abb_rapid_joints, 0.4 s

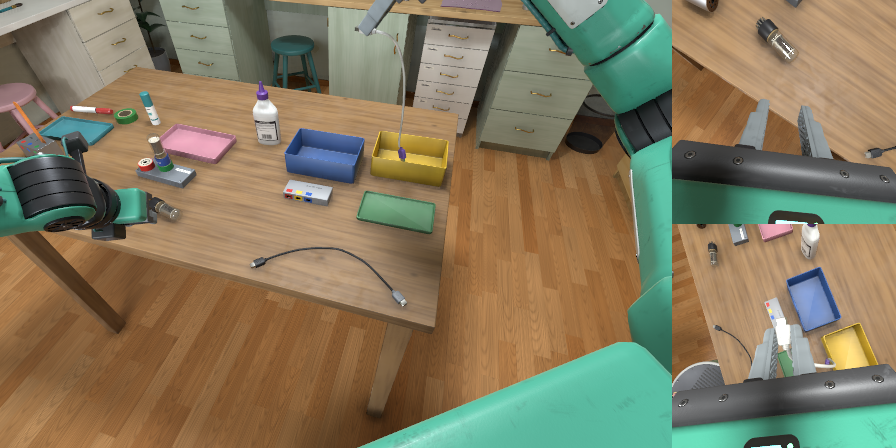R joints 88 48 -54 91 -91 90 -3, 680 -272 387, 42 38 -82, 70 -72 2, 15. L joints 104 43 -115 113 58 -56 -107, 642 168 127, 56 -11 -82, -19 -98 0, 32. Torso joints 567. Camera 131 -26 577, 64 -22 -74, -32 -95 0
T_ROB_R: MoveAbsJ [88.2,48.4,-53.9,91.0,-90.7,90.1,-2.6], vmax, fine, tool0;
T_ROB_R: g_MoveTo 15.0;
T_ROB_L: MoveAbsJ [104.3,42.9,-115.5,113.3,58.3,-55.9,-106.9], vmax, fine, tool0;
T_ROB_L: g_MoveTo 32.0;
Set_torso [567.2];

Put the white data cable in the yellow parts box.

T_ROB_R: MoveAbsJ [91.4,41.4,-54.7,69.7,-90.3,91.6,-22.3], vmax, fine, tool0;
T_ROB_R: g_MoveTo 0.3;
T_ROB_L: MoveAbsJ [104.4,42.9,-115.4,113.4,58.3,-56.0,-106.9], vmax, fine, tool0;
